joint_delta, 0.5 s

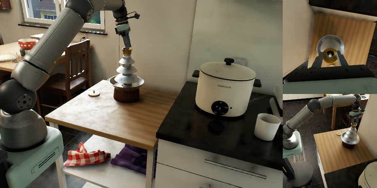R joints 18 42 30 56 145 -84 -98, 686 -100 1139, 7 -25 -97, -97 -26 0, 45. Torso joints 534. Base. Camera -418 -610 1411, 85 32 -42, 37 -93 4

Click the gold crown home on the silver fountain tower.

R501498503496501493498517
